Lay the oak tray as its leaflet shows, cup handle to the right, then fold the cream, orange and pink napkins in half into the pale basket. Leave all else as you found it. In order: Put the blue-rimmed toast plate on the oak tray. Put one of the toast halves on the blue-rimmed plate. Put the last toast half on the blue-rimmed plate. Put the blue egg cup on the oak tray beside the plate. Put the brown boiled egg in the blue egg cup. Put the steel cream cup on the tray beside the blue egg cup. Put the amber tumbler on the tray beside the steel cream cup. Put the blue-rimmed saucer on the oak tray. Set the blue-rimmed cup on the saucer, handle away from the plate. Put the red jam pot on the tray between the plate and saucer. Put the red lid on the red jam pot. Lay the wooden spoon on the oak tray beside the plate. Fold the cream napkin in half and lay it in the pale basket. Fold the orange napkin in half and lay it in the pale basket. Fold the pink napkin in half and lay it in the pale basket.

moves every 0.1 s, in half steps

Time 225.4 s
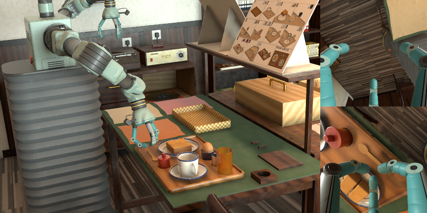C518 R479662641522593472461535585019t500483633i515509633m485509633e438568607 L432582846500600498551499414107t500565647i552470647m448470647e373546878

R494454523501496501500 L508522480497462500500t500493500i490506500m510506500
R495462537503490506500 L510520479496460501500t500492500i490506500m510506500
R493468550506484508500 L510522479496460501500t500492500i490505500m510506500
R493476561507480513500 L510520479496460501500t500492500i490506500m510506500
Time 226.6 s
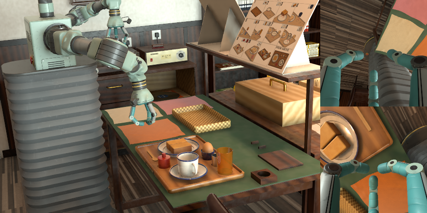C518 R476651672511598486432518571019t500483633i515509633m485509633e452566616 L438593836501600493593497465046t500537646i525486646m475486646e382557878

R492480574509478511500 L508522477497460500500t500490498i492505497m508505497
R491482569507480510500 L510522479496460501500t500499501i505497501m495497501
R492482565506480511500 L510522479496460501500t500499501
R492484557504482510500 L510520479496462501500
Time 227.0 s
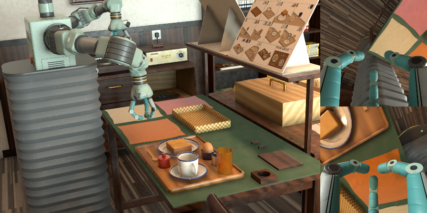C518 R474648683507599491423511563019t500483633i515509633m485509633e459566622 L440597833502600491599497486047t500533646i527485646m473485646e385561877

R495486551506484508500 L510520479499464501500i503498501m497498501
R495488542504488507500 L507518482499468501500
R496490535506490506500 L506514483499472501500
R497490528504492504500 L504510487497478500500
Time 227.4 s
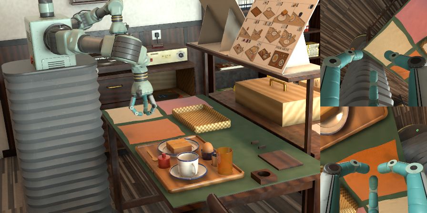C518 R474647690503600494419506558019t500483633i515509633m485509633e464565627 L442600830502600490600498504049t500533647i529484646m471483646e387564876

R496492521503492503500 L503506489499482499500
R497494514 L500504494
hold
R497498503
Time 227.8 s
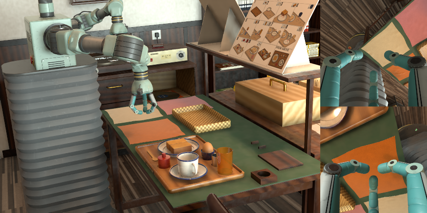C518 R474646692502600495417505556019t500483633i515509633m485509633e466565629 L442601829504599490599497510049t500533647i529484646m471483646e388566876

hold
hold
hold
hold
L496496499
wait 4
Rt500492506i507504506m494504506
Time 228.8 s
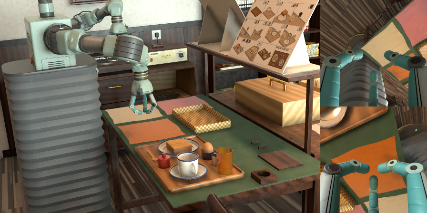C518 R474646692502600495417505556019t500483633i515509633m484509633e466565629 L442601829503599490599498510049t500533647i529484646m471483646e388566876

Rt500473515i524514515m477514515
Rt500456516i540523516m460523516
Rt500449508i548527508m452528508
Rt500463501i533519501m466519501
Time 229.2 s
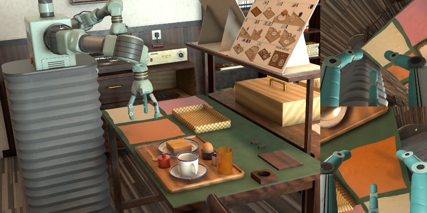C518 R474646692502600495417505556117t500434650i558533650m442533650e466565629 L442601829503599490599498510049t500533647i529484646m471483646e388566876

Rt500476496i520512496m479512496
Ri508505497
hold
Rt500498500
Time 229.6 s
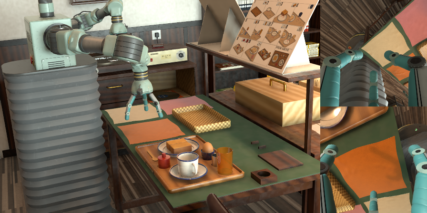C518 R474646692502600495417505556142t500418646i570541647m429541646e466565629 L442601829503599490599498510049t500533647i529484646m471483646e388566876

hold
hold
hold
R497496500 L497500500e506508497
L497504500e504516499
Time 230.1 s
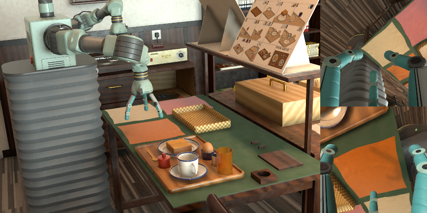C518 R474646692502600495417505556142t500417647i571541647m429541646e466565629 L442601829504599490599497510049t500533647i529484646m471483646e388566876

L497512500
R499496499e500506500 L497518500e504524499
Re499510499 L499524499e504526499
Re497516497 L499530499e504534499
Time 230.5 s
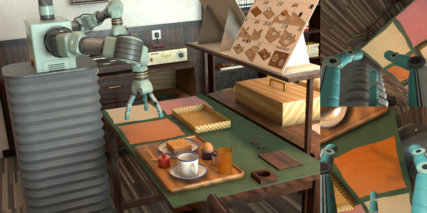C518 R474646692502600495417505556142t500417647i571541647m429541646e465566628 L442605829503599490599498510049t500533647i529484646m471483646e388569876

Re497520497 L499536499e504538499
Re497522497 L497540500e504544499
Re497526497 L497546500e503550500
Re496528496 L497548500e503552500
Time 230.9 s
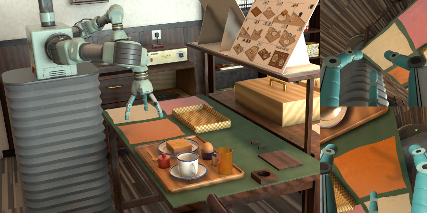C518 R474646692503600495417505556142t500417647i571541647m429541646e465570627 L442612829503599490599498510049t500533647i529484646m471483646e388576876

Re496530496 L497550500e504554499
Re496530499 L497554500e504558499
Re496532499 L497556500e504560499
Re496532499 L499558499e504560499
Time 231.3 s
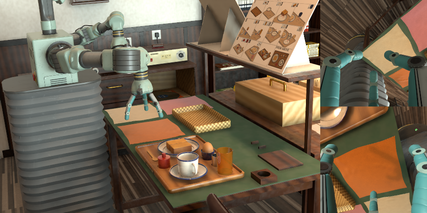C518 R474646692503600495417505556142t500417647i571541647m429541646e463574626 L442621829503599490599498510049t500533647i529484646m471483646e388585876

Re496534499 L499556499e504560499
Re497532500 L499556499e504558499
Re497528500 L497552500e501554499
Re499526501 L497552500e501552499
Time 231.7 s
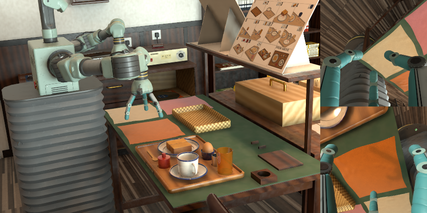C518 R474646692503600495417505556142t500417647i571541647m429541646e462580626 L442630829503599490599498510049t500533647i529484646m471483646e388595876

Re499524501 L497548500e501548499
Re499524501 L497544500e501544499
Re497524503 L497540500e503542500
R497500500e497524503 L497534500e504540499
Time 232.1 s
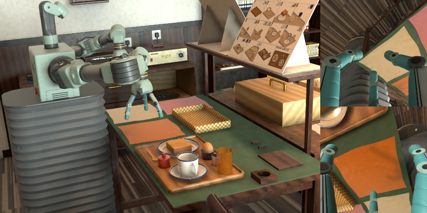C518 R474646692502600495417505556142t500417647i571541647m429541646e462583626 L442638829503599490599498510049t500533647i529484646m471483646e388602876

Re499520504 L499528499e504534499
L499520499e504526499
R500498500 L499514499
L497510500
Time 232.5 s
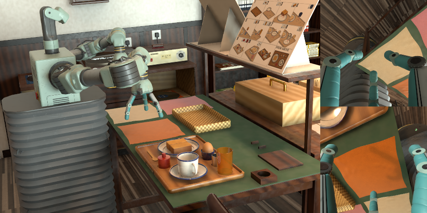C518 R474646692502600495417505556142t500417647i571541647m429541646e461586626 L442641829503599490599498510049t500533647i529484646m471483646e388606876

hold
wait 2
R497500500t500501500i499499500m501499500 L499498499
R497500506501500501500t500510500i492495500m509495500 L500500497499498501500
R496500513501498501500t500512500i490494500m511494500 L500502494499496501500
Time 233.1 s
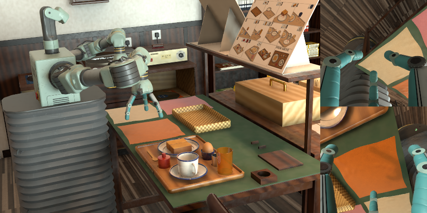C518 R474646692502600495417505556142t500420647i568539647m431539647e461586626 L442642829503599490599498510049t500533647i529484646m471483646e388607876

R494500523504496501500t500511500i490494500m510494500 L501504493499492501500
R493502530t500508500i491495500m510494500 L501504490497490500500
R493502535506494500500t500506500i490495500m510494500 L503506489497490500500
R493504541506494500500t500505500i490495500m510494500 L501508487496488501500
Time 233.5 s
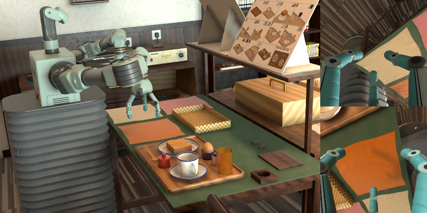C518 R473647697502600497416503554114t500433647i556532647m445532647e464586629 L443643827503599489599498515049t500533647i529484646m471483646e389608875

R492504548507492501500t500506500i490494500m510494500 L503508486496486501500
R490504555507492501500t500507500i490494500m510494500 L504510484496484501500
R489506559509490503500t500508500i490494500m511494500 L506510483496482501500
R491506564510490501500t500508500i490494500m510494500 L506512480494480503500
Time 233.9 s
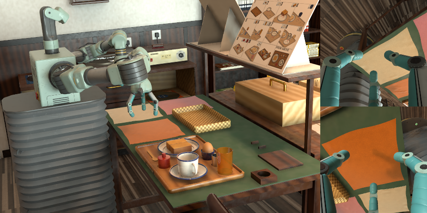C518 R472648705501600501414500550091t500441647i544526647m457525647e468586635 L443645825503599487597500523049t500533647i529484646m471483646e391611875

R489506565510490501500t500509500i490494500m510494500 L507514479494480503500
R491506567510490501500t500509500i490494500m510494500 L507514476494478503500
R489506568510488501500t500509500i490494500m509495500 L507516476494478503500
R489506568510488501500t500511500i495497500m505498500 L507516476494476503500
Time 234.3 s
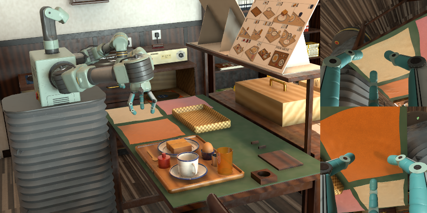C518 R470649716500600506411497545066t500452647i533519647m468518647e474587642 L445647822503599484594502535049t500533647i529483646m471483646e393614873

R488506567510490501500t500512500i496498500m504498500 L507516476494476503500
R489506565510490501500t500512500m502499500 L508514474494476503500
R489506565510490501500t500503499i493496499m506496499 L508516474494476503500
R491506567510490501500t500504500i499499500m501500500e524508552 L508516474494476503500
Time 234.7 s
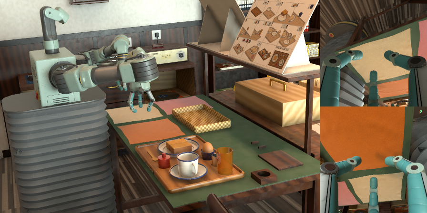C518 R469650725498599510409495540053t500464647i529517647m471517647e478589651 L446650818504598482589505545049t500533647i529483646m471483646e395618872

R491506567510490501500t500503500e523508554 L507516476493476501500
R491506567510490501500i502501500m498501500e522510552 L507514476493476501500
R489506565510488501500e520512554 L507514479493476501500
R489506565510488501500m499500500 L506514480494476503500
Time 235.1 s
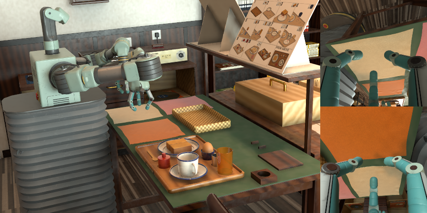C518 R467652738497599516406491534049t500467647i528516647m472516646e482590660 L448653814505597478581508558049t500533647i529483646m471483646e397623870

R491506567510490501500 L504514482493476504500
R489506568510490501500 L503514483493476504500
R491508567513488501500 L504514484494478503500
R489514565514486503500 L504518482496482501500
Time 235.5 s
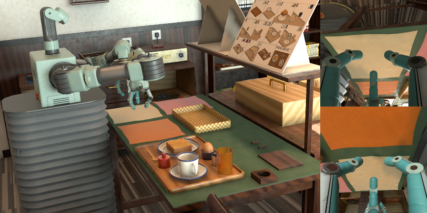C518 R466653749494598520404489527049t500467647i528516647m472516646e485592669 L449655811506597476572512568049t500533647i529483646m471483646e398627868

R490520561511488503500 L506522480
R489526557 L504528479
R490532550 L503530483500498500500
R490536544 L501530484
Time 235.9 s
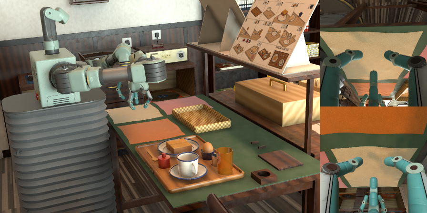C518 R464657759492597525403486522049t500467647i528516647m472516646e486597676 L450660808507597475569513571049t500533647i529483646m471483646e399631867

R492536537 L501526487
R493534530 L500522489
R493532521 L500520492
R496528516 L499518493
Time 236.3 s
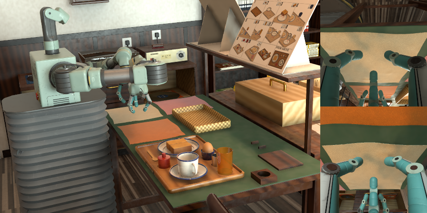C518 R463663764492597525403486522049t500467647i528516647m472516646e487601682 L451664807507597475569513571049t500533647i529483646m471483646e399634866

R496522513 L500514494
R497516509 L499510496
hold
hold
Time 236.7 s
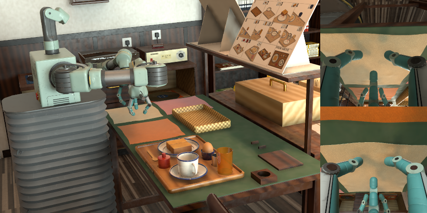C518 R463666766492597525403486522049t500467647i528516647m472516646e487603684 L451666806507597475569513571049t500533647i529483646m471483646e399635865

hold
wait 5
R497500497 L499500499
R497504497 L496502499
R496506499 L494506500
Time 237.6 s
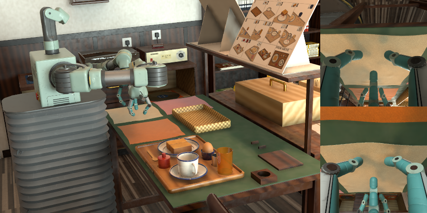C518 R463667766492597525403486522049t500467647i528516647m472516646e487603684 L450667806507597475569513571049t500533647i529483646m471483646e398636865

R494508500 L493508501
R492510500 L493510501
R492512500 L492510500
R493512499500498500500 L492512500500498500500
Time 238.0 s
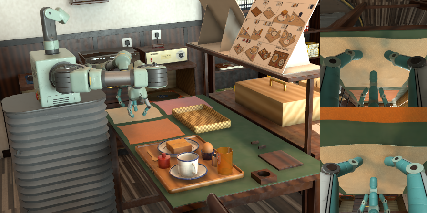C518 R462669766492597525403486522049t500467647i528516647m472516646e487605685 L449669807507597475569513571049t500533647i529483646m471483646e397637865

R496512499 L493512499
R496510499 L496510499
R497508497 L496508499
R499506499 L499506499
